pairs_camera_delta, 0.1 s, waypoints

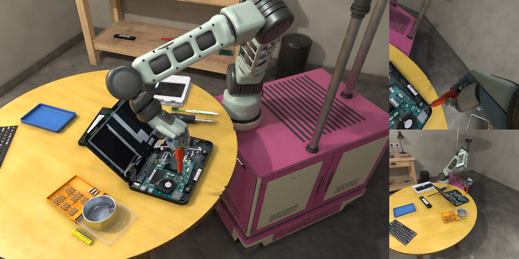R -46 48 828, 6 81 58, 97 9 -23, 3, tips 14 32 104, 16 62 108, 5 34 54, -8 32 49, -18 32 45. Camera 1523, 0 -75 -66

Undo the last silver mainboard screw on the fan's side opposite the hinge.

position x=+1 y=-5 z=-4 rotation rx=+0.2 ry=+0.5 rz=+0.7 grip=-3 thumb thumb_x=+1 thumb_y=+12 thumb_z=-5 index index_x=+0 index_y=-14 index_z=-2 ring ring_x=+0 ring_y=+0 ring_z=+0 little little_x=+0 little_y=+0 little_z=+1
